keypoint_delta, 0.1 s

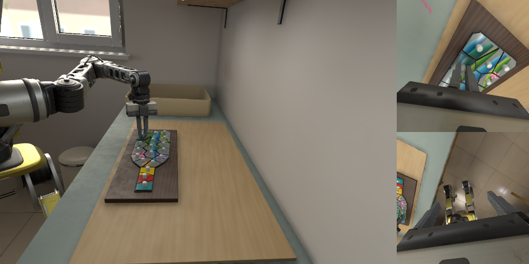R -459 99 300, 0 100 0, -71 0 -71, 110. L -196 378 840, 5 99 -12, 91 0 42, 11. Base. Camera 431, 3 39 92, 100 -7 0

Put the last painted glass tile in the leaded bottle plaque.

R500500500 L499507500491500495512500504 B500500500
